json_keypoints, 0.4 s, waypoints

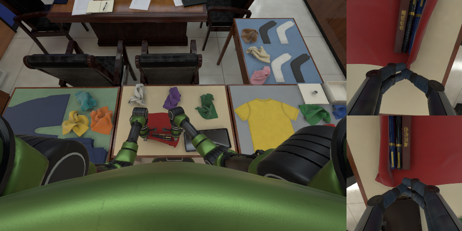R 319 -16 841, 0 0 -100, 100 0 0, 0, tips 0 -3 144, 12 4 146, -12 4 146. L 319 186 840, 0 0 -100, -100 0 0, 0, tips 0 3 140, 12 -6 144, -12 -5 144. Base. Head 0 69. Camera 89 1 1808, 36 0 -93, 0 -100 0
{"right": {"points": [318.6, -16.4, 960.6, 308.7, -15.9, 840.6, 328.7, -15.9, 840.6], "thumb": [0.0, -2.6, 143.7], "index": [11.5, 3.9, 146.1], "middle": [-11.5, 4.1, 146.1]}, "left": {"points": [318.7, 186.9, 960.3, 308.5, 186.4, 840.3, 328.5, 186.5, 840.3], "thumb": [0.0, 3.1, 140.4], "index": [11.5, -5.6, 143.9], "middle": [-11.5, -5.1, 143.7]}, "base": [0.0, 0.0, 0.000], "head": [0.000, 1.198]}

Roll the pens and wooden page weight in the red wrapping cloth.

{"right": {"points": [315.2, -17.6, 962.3, 305.8, -17.1, 842.2, 325.8, -17.1, 842.3], "thumb": [0.0, -9.5, 144.7], "index": [11.5, 8.8, 146.8], "middle": [-11.5, 8.9, 146.4]}, "left": {"points": [320.2, 186.1, 957.9, 310.0, 185.7, 837.9, 330.0, 185.8, 837.9], "thumb": [0.0, -15.5, 129.1], "index": [11.5, 11.5, 134.7], "middle": [-11.5, 10.5, 136.1]}}
